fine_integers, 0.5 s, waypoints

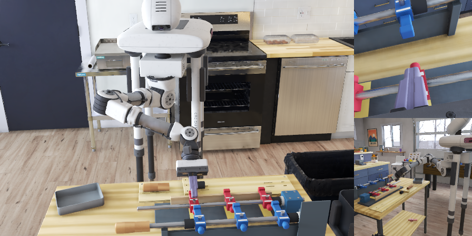R 800 209 922, 77 17 -61, 21 -98 0, 0. Base. Camera 1898 308 1670, -91 -13 -39, -13 99 -2
80000,20880,92188,-27280,-2951,-13342,0,0,0,0

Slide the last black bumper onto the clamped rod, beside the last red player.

77533,20966,93068,-26703,-5444,-12616,4000,6,17,9
